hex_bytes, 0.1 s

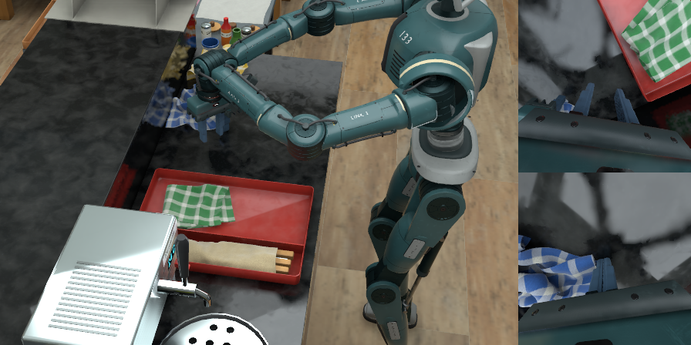R -83 1346 1680, 0 100 0, 60 0 -80, 0. L -108 1244 1524, -1 100 0, -81 -1 -59, 38. Base. Camera 1359, 1 67 74, 100 -1 0

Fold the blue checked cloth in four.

80B811803800800800F4C800800800800800800A72800800800
